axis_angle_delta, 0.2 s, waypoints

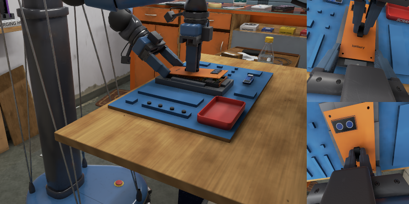R 474 2 62, 2 0 -100, 1 -100 0, 13. L 408 1 45, 82 0 -57, 0 -100 0, 80. Base. Camera 771 -738 296, -45 79 -40, 86 50 2

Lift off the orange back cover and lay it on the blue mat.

right position: 0.2 0.0 0.7; rotation: 0.09 0.72 -0.68 0.8; gripper: 0.0
left position: 0.0 0.1 -0.4; rotation: -0.15 0.99 -0.03 1.1; gripper: 7.2
base: 0.0 0.0 0.0
